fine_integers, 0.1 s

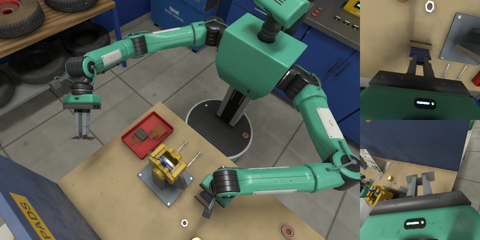R 857 -219 293, 60 59 -54, 52 -80 -29, 14. L 671 236 109, 0 0 -100, -1 -100 0, 17. Base. Camera 902 182 909, -43 -28 -86, -66 74 9
85658,-21897,29290,-23310,-4986,-10937,1409,67051,23554,10946,-31386,186,40,1746,0,0,0

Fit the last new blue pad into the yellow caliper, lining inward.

85594,-21930,29356,-23299,-4980,-10951,0,67097,23364,14857,-31340,1692,51,47,-25,-3,0
